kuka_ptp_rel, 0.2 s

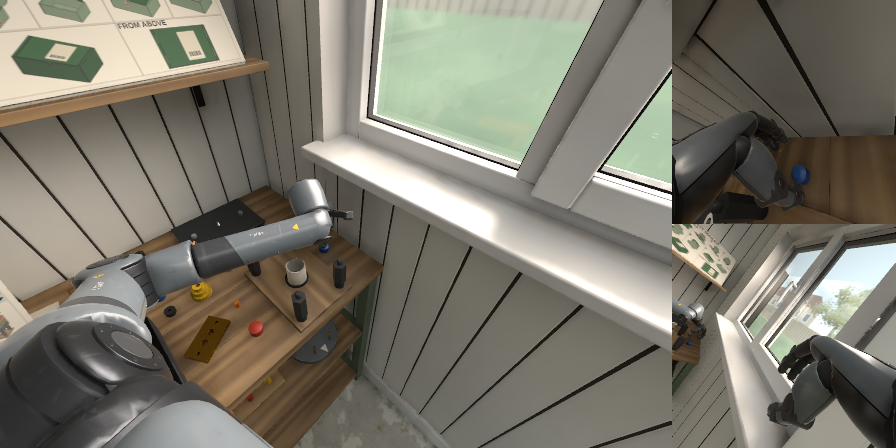R joints -33 64 77 118 133 -76 -28, 363 -441 445, 43 37 -82, 64 52 57, 44, tips 16 16 123, 26 76 124, 6 77 125, -13 40 66. L joints 18 59 -31 107 28 -70 64, 598 349 74, 0 -1 -100, -92 -39 1, 66, tips 17 -5 124, 27 -88 125, 6 -88 124, -13 -40 66. Torso joints 705. Base. Head 30 42. Camera 123 42 617, 64 37 -67, 50 -87 0

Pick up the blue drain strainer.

R: PTP_REL {A1 -0.02, A2 -0.03, A3 -0.06, A4 0.11, A5 -0.04, A6 0.08, A7 0.00}
R: GRIP(44.1)
L: PTP_REL {A1 -0.90, A2 -1.13, A3 -1.34, A4 -2.25, A5 -1.89, A6 2.68, A7 0.35}
L: GRIP(60.2)
L: SET_thumb({thumb_x 0.1, thumb_y -3.3, thumb_z 0.0})
L: SET_index({index_x -0.2, index_y 3.4, index_z 0.0})
L: SET_middle({middle_x 0.0, middle_y 3.5, middle_z 0.0})
